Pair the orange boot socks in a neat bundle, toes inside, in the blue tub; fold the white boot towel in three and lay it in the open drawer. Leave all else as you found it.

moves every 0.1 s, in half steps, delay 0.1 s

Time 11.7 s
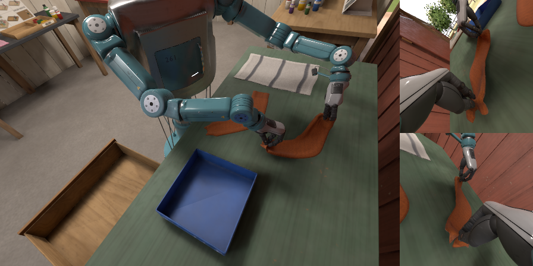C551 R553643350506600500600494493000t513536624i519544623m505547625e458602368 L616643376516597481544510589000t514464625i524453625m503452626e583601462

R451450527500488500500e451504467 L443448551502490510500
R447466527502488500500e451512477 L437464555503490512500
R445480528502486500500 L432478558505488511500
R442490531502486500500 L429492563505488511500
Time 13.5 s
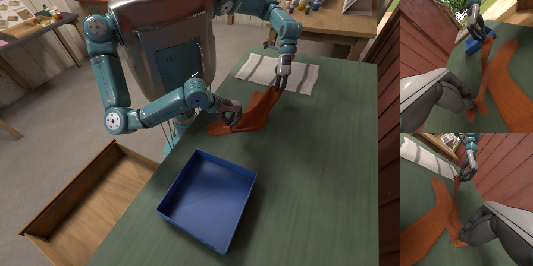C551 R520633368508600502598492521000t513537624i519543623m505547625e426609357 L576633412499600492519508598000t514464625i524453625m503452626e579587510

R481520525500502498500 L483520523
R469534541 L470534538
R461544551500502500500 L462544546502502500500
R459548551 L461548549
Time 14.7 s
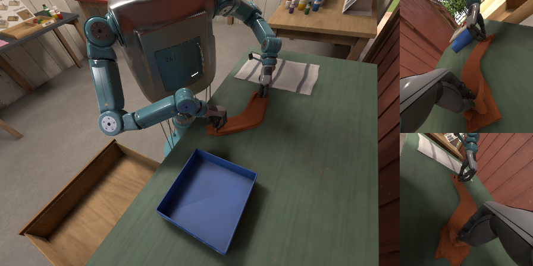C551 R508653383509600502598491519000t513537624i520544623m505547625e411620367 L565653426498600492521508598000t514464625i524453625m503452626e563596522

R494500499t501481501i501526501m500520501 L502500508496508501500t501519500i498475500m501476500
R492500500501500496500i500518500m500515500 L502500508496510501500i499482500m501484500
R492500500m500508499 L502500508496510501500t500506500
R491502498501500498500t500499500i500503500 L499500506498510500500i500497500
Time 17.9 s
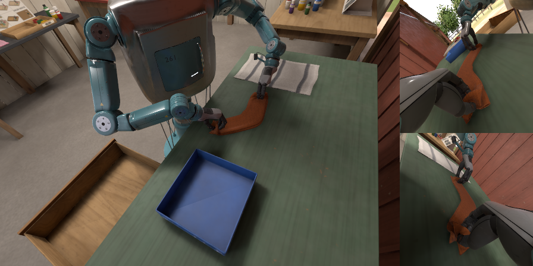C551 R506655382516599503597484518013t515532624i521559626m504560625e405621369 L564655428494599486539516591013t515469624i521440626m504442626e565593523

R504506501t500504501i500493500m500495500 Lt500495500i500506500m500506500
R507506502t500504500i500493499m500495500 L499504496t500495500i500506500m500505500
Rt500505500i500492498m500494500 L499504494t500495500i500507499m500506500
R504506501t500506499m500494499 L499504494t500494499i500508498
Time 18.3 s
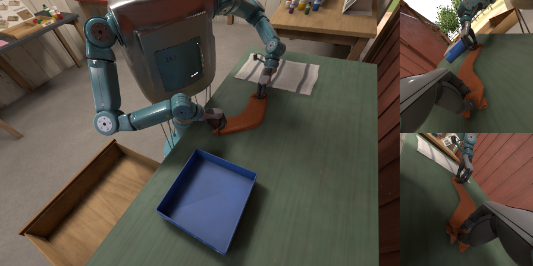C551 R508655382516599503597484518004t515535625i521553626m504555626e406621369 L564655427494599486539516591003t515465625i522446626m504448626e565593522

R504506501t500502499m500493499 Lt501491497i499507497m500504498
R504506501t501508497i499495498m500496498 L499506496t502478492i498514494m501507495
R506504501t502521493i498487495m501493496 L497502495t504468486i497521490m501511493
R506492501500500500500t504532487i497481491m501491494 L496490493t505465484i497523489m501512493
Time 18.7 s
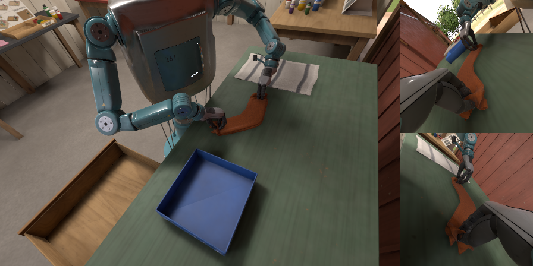C551 R508655383516599503597484518002t515534625i522550626m504551626e407621369 L564655426494599486539516591000t514465625i522449626m504450626e566593521

R509480502t504535484i497478489m501489493 L496478491
R511474503m501489494 L496474491
R511476503 L496478491
R506486501 L498486492
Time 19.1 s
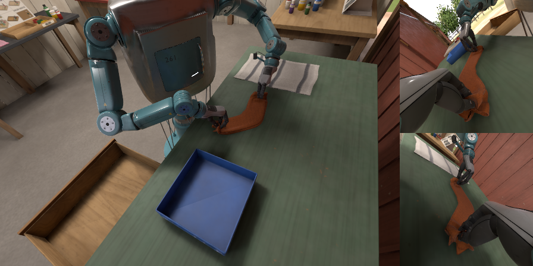C551 R510652383516599503597484518000t513536625i522549625m502551625e409621368 L563651424494599486539516591000t514464625i521450625m506450626e567592521

L499494496
R500500500
hold
hold
R509476504496492507500
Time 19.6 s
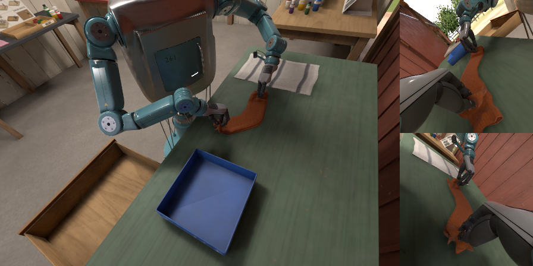C551 R511650383516599503597484518000t514537625i521549625m503551625e411621368 L562650423494599486539516591000t514464625i521450625m506450626e568592520

R523452511494486516500
R546446520491482521500
R562454526489480523500
R574468531490478525500
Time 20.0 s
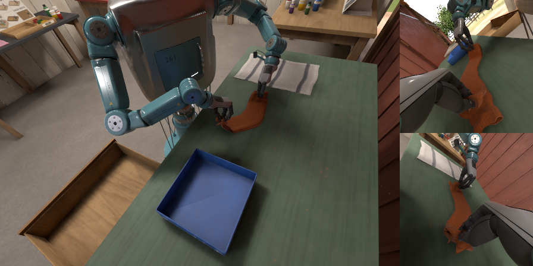C551 R516643385506600500596494527000t514537625i521549625m503551625e423617364 L562650423494599486539516591000t515464625i521450625m506450626e568592520

R580482534490478525500
R581500536490478525500e623436515
R578516534490478525500e614424519
R571536530489478523500e603426532
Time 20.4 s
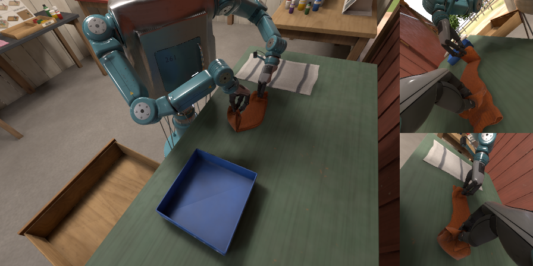C551 R531638392488599492590514542000t514537625i521549625m503551625e450605365 L562650423494599486539516591000t515464625i521450625m506450626e568592520

R562548526489480521500e592436547
R539550517492484518500e567454547
R520542507495488514500t505533485e542474537
R509526502t504523490i498488494m501496496e520488522
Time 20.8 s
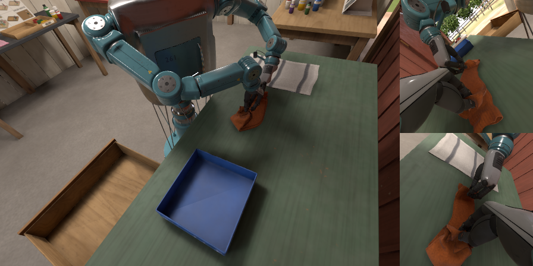C551 R544647397473595482578532553000t514537625i521549625m503551625e470591373 L562650424493599486539516591000t515464625i521450625m506450626e568592520

R507510502t502505497i500507500m501508499
R507500502t501491499i500515500m501516500
R507500504t502488501i501517501m500515501
R507500504503500495500t501485501i501516499m500511501
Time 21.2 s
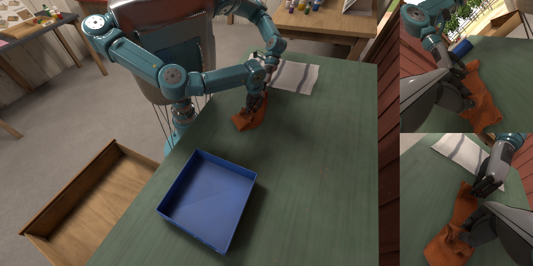C551 R545650398471594480576535555004t514538623i521555625m504558624e473590377 L562650424493599486539516591000t515464625i521450625m506450626e568592520

R510502506507500488500t500493501i500507500m500504501
R515504511512500481500t500499500i500501500e483512482
R520504516517500475500m500499500e483512480
R520496516519500475500e479514481
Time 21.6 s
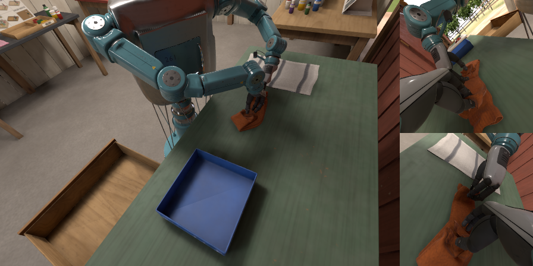C551 R548651400479597484579526556029t515525624i521569625m504568626e472591376 L562650423494599486539516591000t515464625i521450625m506450626e568592520

R515484513517500477500e479512481
R500464500513500485500e477492465
R480450484508500490500t500498500i500502500m500502500e471478448
R454458464505500495500t500492500i500508500m500508500e449486436
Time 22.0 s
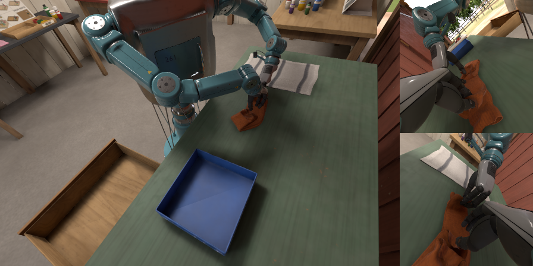C551 R551647402494600496581507558026t515526624i521568626m504567626e467592370 L562650424493599486539516591000t515464625i521450625m506450626e568592520

R434476450505500495500t500487500i500513500m500513500e430500433
R422488441505500495500t500487500i500512500m500513500
R417494438505498495500
R415498439505498495500
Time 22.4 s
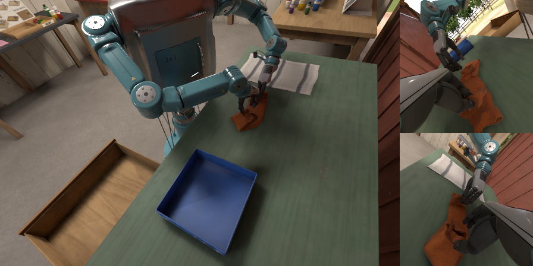C551 R539641393500600499581501558048t515516624i521579626m504579626e453591356 L562650423493599486539516591000t515464625i521450625m506450626e568592520

R417498438505498497500
R416498436505498497500
R416498436505500495500
R419496438505500495500
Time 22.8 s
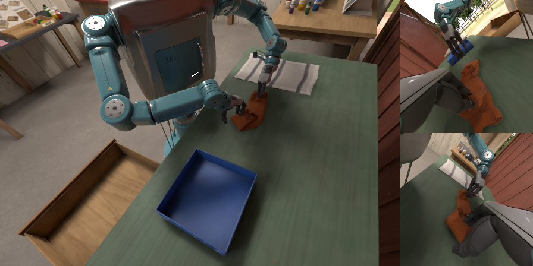C551 R521640380504600503580496559056t515511624i521582626m504582626e432593348 L562650423493599486539516591000t515464625i521450625m506450626e568592520

R422498443503498495500
R440500455503498497500e432490492
R459500469
R480500484
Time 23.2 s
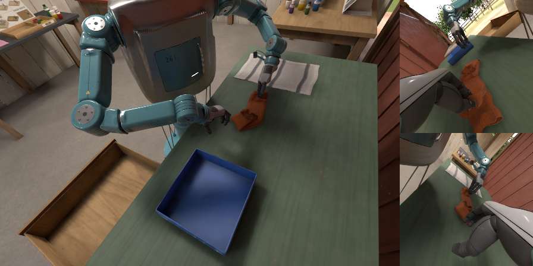C551 R505639368508600505580490559056t515511624i521582626m504582626e413592345 L562650423493599486539516591000t515464625i521450625m506450626e568592520

R493500496500500500500
hold
hold
hold
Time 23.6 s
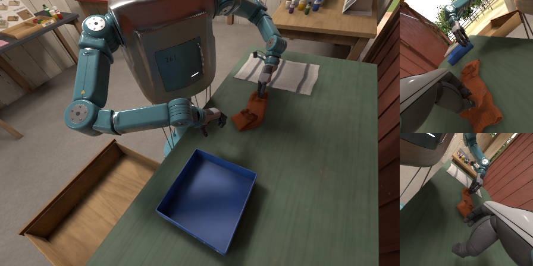C551 R502639366508599506580490559056t515511624i521582626m504582626e410592345 L562650423493599486539516591000t515464625i521450625m506450626e568592520

hold
L495474495505508495500
L488448486512514491500
L478440470516518488500
L469444458516518488500
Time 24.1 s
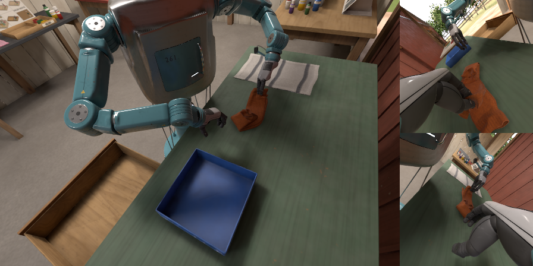C551 R502639366508599506580490559056t515511624i521582626m504582626e410592345 L561643422497600491546509589000t515464625i521450625m506450626e572588518

L470458462514516490500e566446426
L479476472511510493500e536484444
R500500500 L482486478507508494500
L480488476505508495500
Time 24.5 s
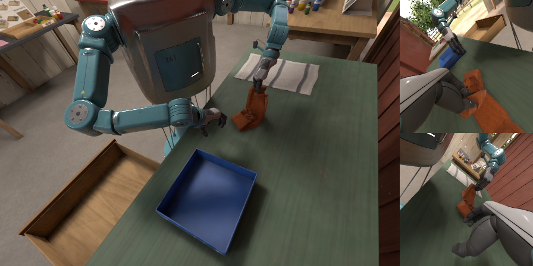C551 R502639366508600506580490559056t515511624i521582626m504582626e410592345 L556635415504600501554497584000t515464625i521450625m506450626e585579504

L479488472505508495500
L471490464509512494500e490582426
L458496447514516490500
L448506432518520487500
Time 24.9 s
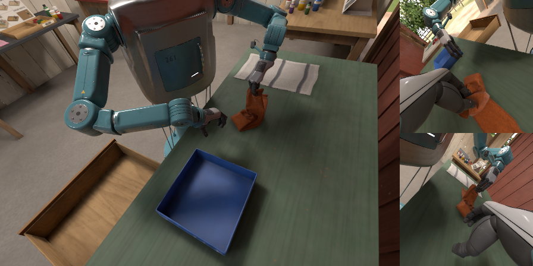C551 R503639366508600506580490559056t515511624i521582626m504582626e410592345 L550633409509599506560490579000t515464625i521450625m506450626e584593493

L446518431519522485500
L450534440518522483500
L458552448517522484500
L470558462515518486500
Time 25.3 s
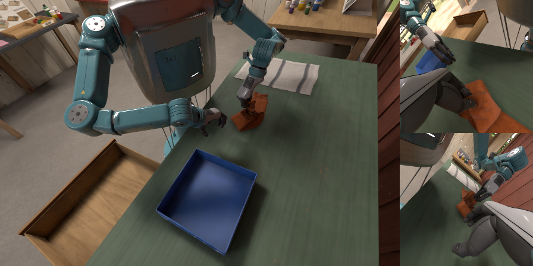C551 R502639366508600506580490559056t515511624i521582626m504582626e410592345 L540639395522596518569472566000t515464625i521450625m506450626e579607464

L483552480512514491500
L492534492507510494500t504470486i498518491m499510494
L495516497t502485494i500501499m498499498
L495504497500500500500t501504499i500488500m498487500
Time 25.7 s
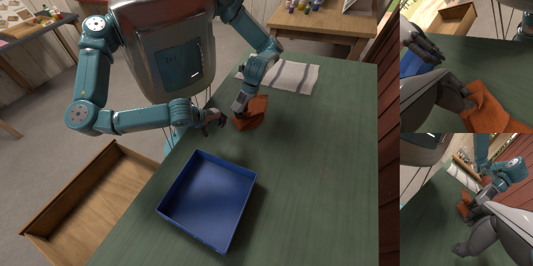C551 R503639366508600506580490559056t515511624i521582626m504582626e410592345 L537648391530593523573462557000t515464625i521450626m507450626e573611453

L495500495t500511500i500483501m497482501
L492500494499500502500t500515500i499481500m498484499
L490500492494500508500t500511500i500489499m499491499
L487500489489500515500t500504500i500497499m500497499
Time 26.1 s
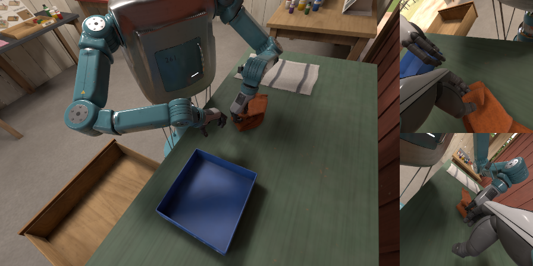C551 R503639366508599506580490559056t515511624i521582626m504582626e410592345 L535648390529593522574464557026t515473624i521432626m504432625e573611452

L484498485483500523500
L490486486483500523500m500501500
L510466491486498518500
L534458504492492516500t500504500i500495500m500496500
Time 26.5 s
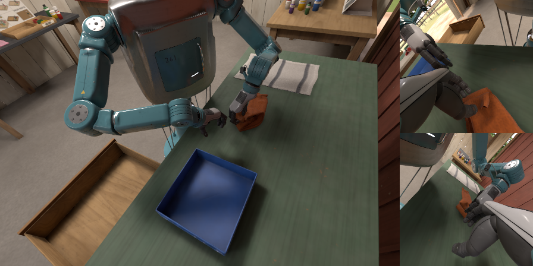C551 R503639366508599506580490559056t515511624i521582626m504582626e410592345 L533646387515598512577481560029t515475624i521431625m504431625e573613456

L555466522498486519500
L570480532501482522500i500496500
L576492539502478526500
L573500546500476527500
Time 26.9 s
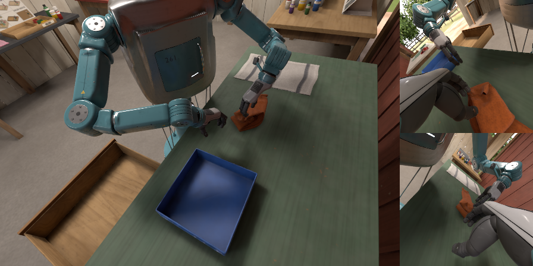C551 R503639366508599506580490559056t515511624i521582626m504582626e410592345 L544640392499599510572494569037t515479624i521427625m504427625e578608466

L569504553499474523500
L559510566496474517500
L547518583494474508500
L532520587494476499500
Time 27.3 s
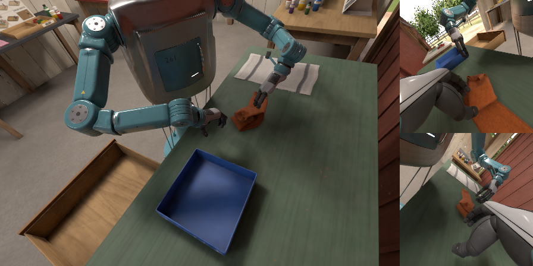C551 R503639366508599506580490559056t515511624i521582626m504582626e410592345 L557641404482598506558506581037t515479624i521427625m504427625e581602487

L520516573495480497500
L512516559495484497500e490442568
L509516553496486499500e470480563
L509514553498488499500e451516561
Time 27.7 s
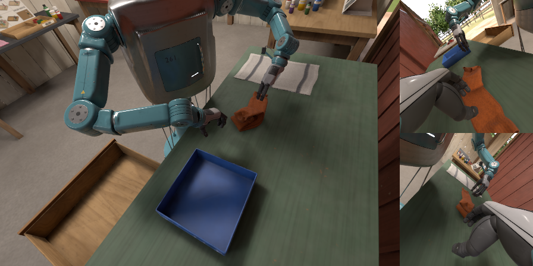C551 R503639366508599506580490559056t515511624i521582626m504582626e410592345 L562645418483599499546509588037t515479624i521427625m504427625e581587507

L512512550497488497500e445524555
L510510533e464514536
L503504514
hold
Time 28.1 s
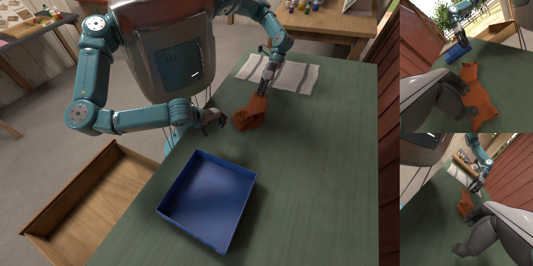C551 R502639366508599506580490559056t515511624i521582626m504582626e410592345 L563647427484599496540510591037t515479624i521427625m504427625e571590518

hold
L500502500
L498518500501498496500
L498536499500496492500
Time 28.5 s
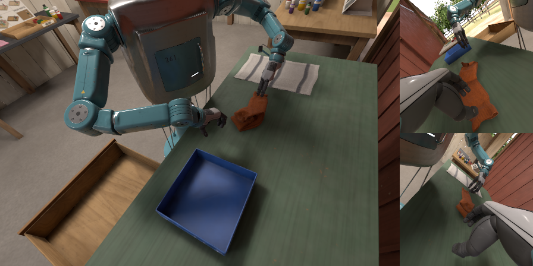C551 R502639366508599506580490559056t515511624i521582626m504582626e410592345 L564647427485599496541510591037t515479624i521427625m504427625e571590518

L496540499500498490500
L498528500498500492500
L500506500499500496500
hold
